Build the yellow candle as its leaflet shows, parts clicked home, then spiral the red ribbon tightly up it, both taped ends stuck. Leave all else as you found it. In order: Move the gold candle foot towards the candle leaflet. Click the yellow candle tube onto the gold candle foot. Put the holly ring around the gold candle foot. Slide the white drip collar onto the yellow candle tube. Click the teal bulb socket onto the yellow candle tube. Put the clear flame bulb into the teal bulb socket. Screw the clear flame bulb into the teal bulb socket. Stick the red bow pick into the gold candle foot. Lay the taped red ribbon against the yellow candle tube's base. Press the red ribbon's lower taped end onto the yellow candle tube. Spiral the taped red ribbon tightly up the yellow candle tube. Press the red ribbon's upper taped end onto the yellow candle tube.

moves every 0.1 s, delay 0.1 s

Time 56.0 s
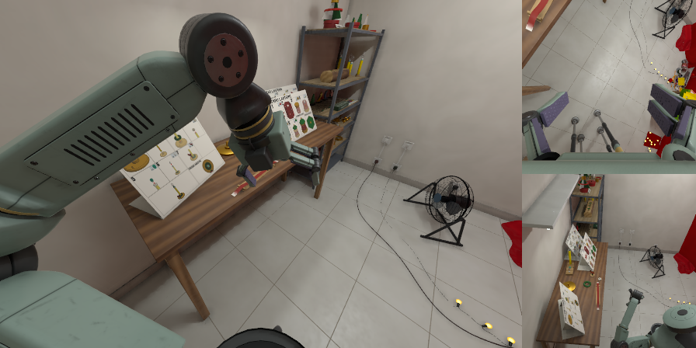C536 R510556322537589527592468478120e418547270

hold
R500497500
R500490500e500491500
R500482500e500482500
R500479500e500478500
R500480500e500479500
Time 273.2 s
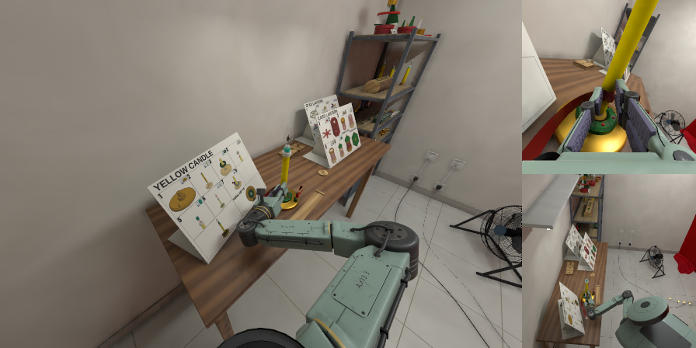C536 R520619387550502587581463454020e569588302

R498500501500499500500
R497500501
R497500500
R496500498
R496500496
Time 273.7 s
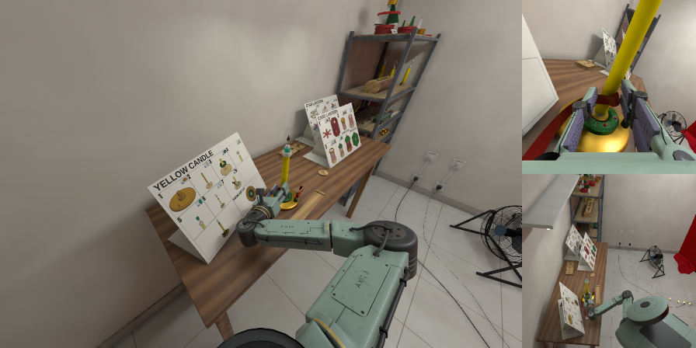C536 R519619388549502587581463455048e568588303

R497500495
R496501494
R495501492
R494500489
R493500487
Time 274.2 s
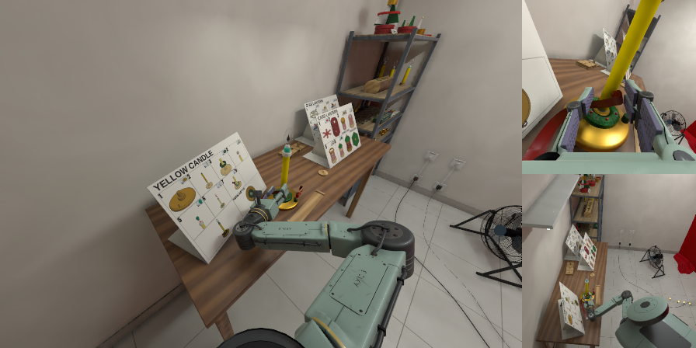C536 R517619384549502587581463455050e568589303

R493500487
R495500492
hold
hold
hold
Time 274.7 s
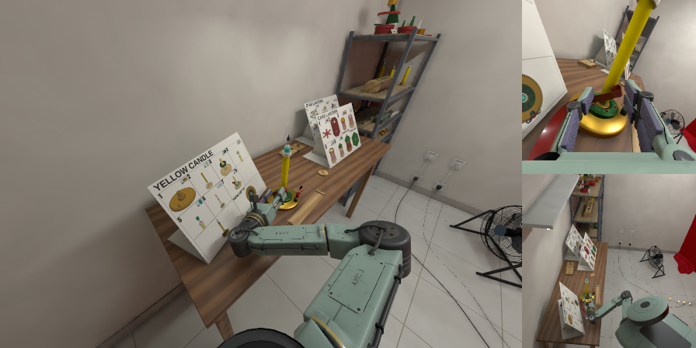C536 R514619380549502587581463455050e567590304

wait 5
R498493496498496505510
R495486491497493510500
R494481489496492513500
R494482490495492513500
R495484492494494512500
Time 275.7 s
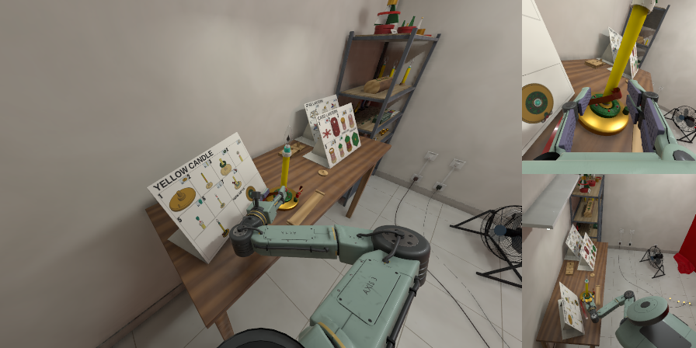C536 R512613376540513591590474465060e574587295

R496484494494495512500
R496485495493496513500
R496485495492497513500
R497485495492497513500
R496485493492497513500
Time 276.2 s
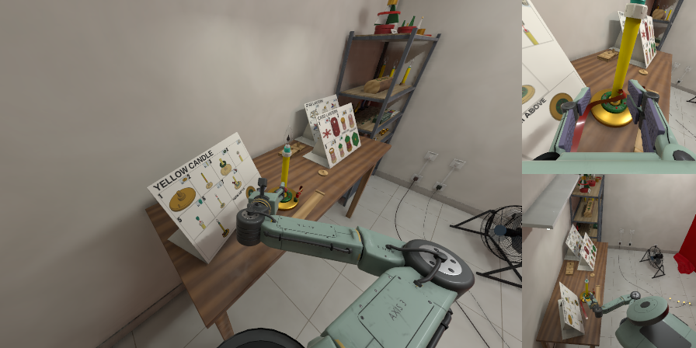C536 R510605373527533590596492474060e579587287

R493489485490500512500
R490493478487502512500
R489497475486504512500
R489500475485505511500e494488512
R489504476485506510500e496474510
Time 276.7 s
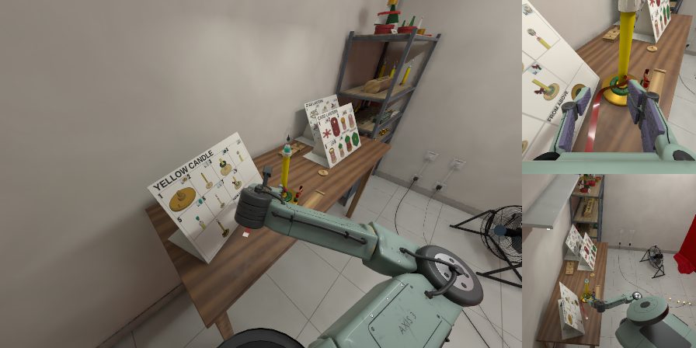C536 R505600363518557580596509472060e578586289

R490507476485507510500
R491510478485507510500e499467500
R491513479484507510500e500457495
R492515479484508509500e497468498
R492518480484508509500e497491503
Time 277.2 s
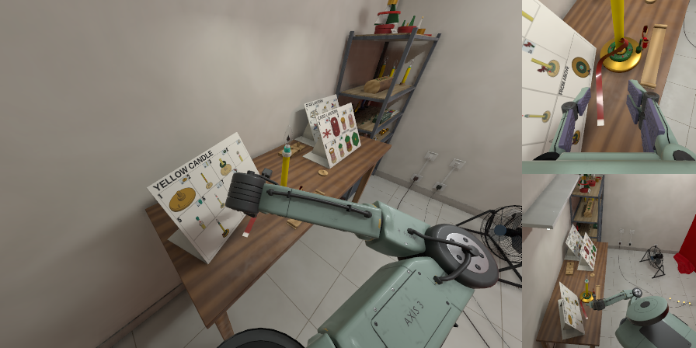C536 R500605350514579559589517457060e577570289

R492520482483508509500
R493520482484508508500
R493521483484508507500e497498504
R493521484484509506500e498492503
R494519485484509506500e498500504
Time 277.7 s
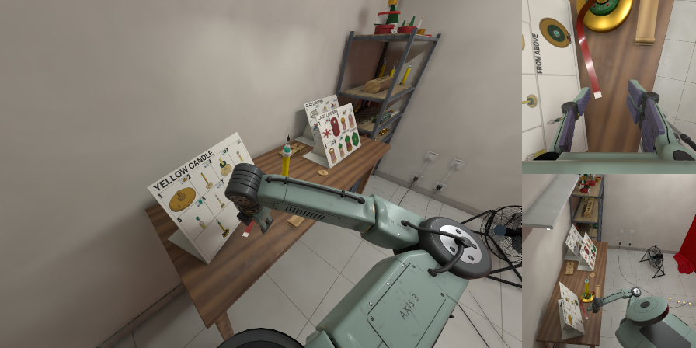C536 R496616340508595531578514439060e575570292

R494519486484509506500
R495518487483509506500
R495515488485512505500
R497509493491527504500
R499503498497544502500e498493501
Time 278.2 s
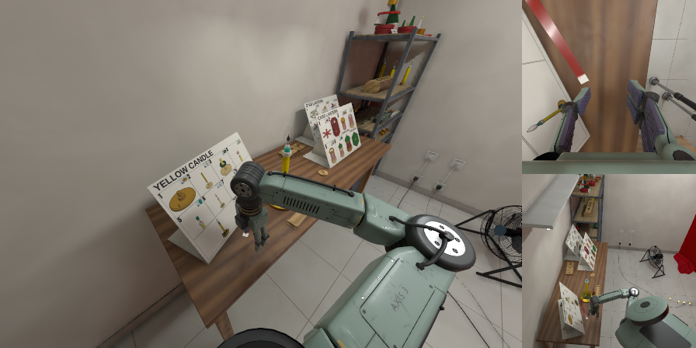C536 R493625333501600503561502421060e574575295

R500500500500552501500
R500500500501554501500e500487497
R501500500501554501500
R501500500500555501500e500487497
R500500500500554501500
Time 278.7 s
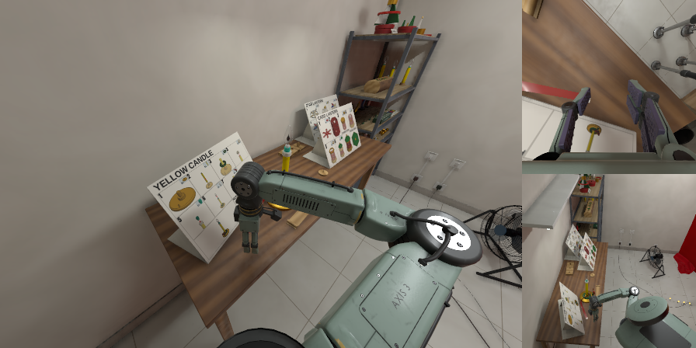C536 R493625333501600502468502405060e574568294

R500500500500554501500
R500500500500553501500e499487497
R500500500501554501500
R500499500501554501500e499495499
R500499500500553501500
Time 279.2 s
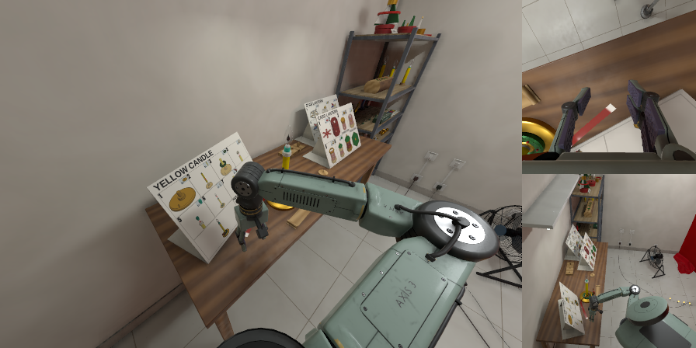C536 R493625333501600502403502477060e574563293

R500500500500555501500
R500500500501555501500e498486497
R500500500501555501500
R500500500500553501500e498484496
R500500500500554501500
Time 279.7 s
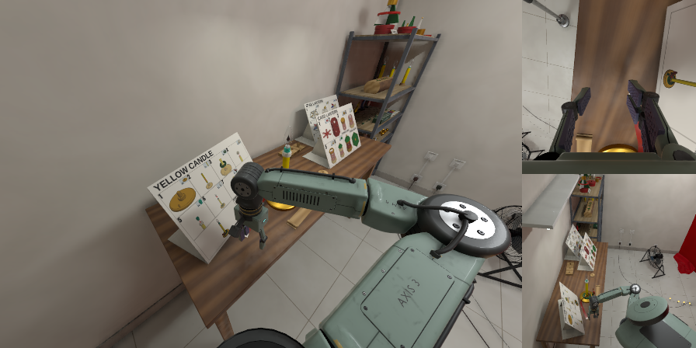C536 R493625333501600502429500571060e572557292

R500500500501554501500e496483496
R500500500501554502500
R500500500501551501500e497483495
R500500500500531501500
R500500500500511501500
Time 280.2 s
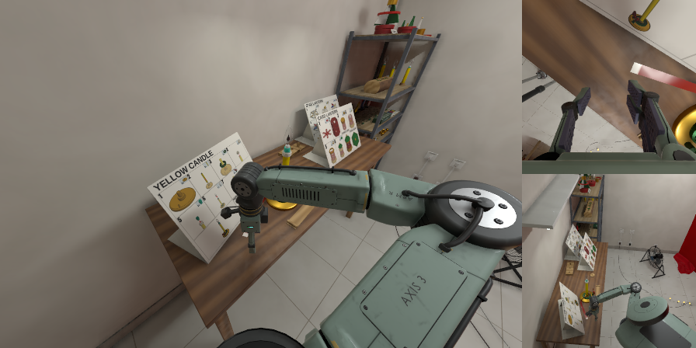C536 R493625333501600502517498599060e570549290

hold
R500500500
hold
hold
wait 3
R493501515499500500472
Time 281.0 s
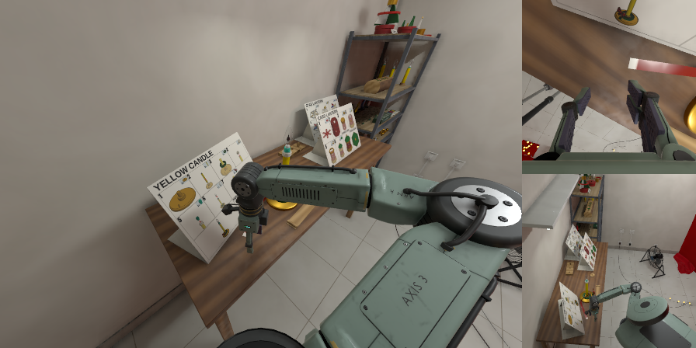C536 R493625333501600502521498598060e571549290

R487503531
R485505536499500500500
R486507533499501500500e482506526
R491514520e488506517
R497520508e496509509
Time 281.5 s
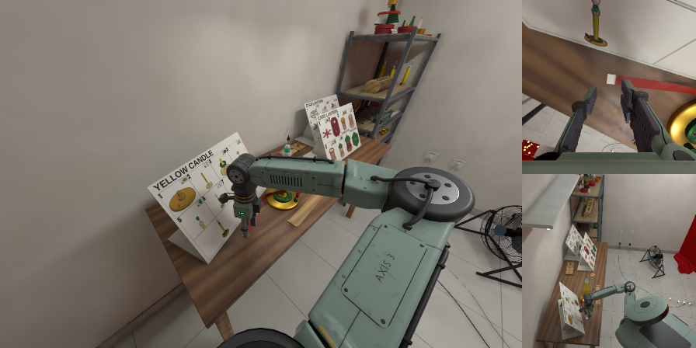C536 R487628348501600499522501598032e562552303

R500514502e500506503
hold
hold
hold
R500501500
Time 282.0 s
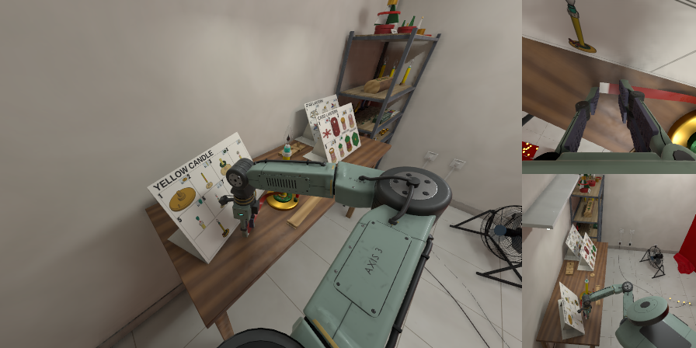C536 R486633349501600500522500598032e562554304

R500502500
R499504500
R499505500500499501500
R499506500
R500506500
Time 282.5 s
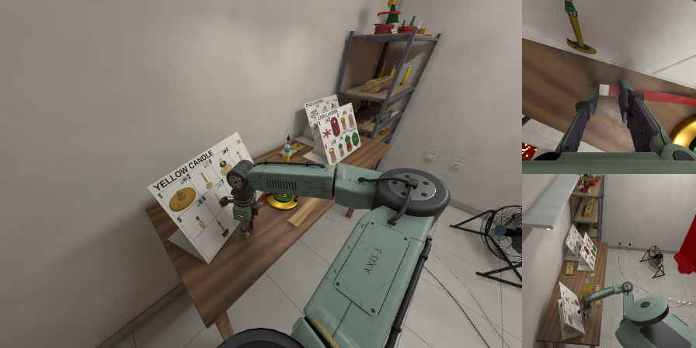C536 R486635349500600500521500598032e562555304

R500505500
R500500500
hold
hold
hold
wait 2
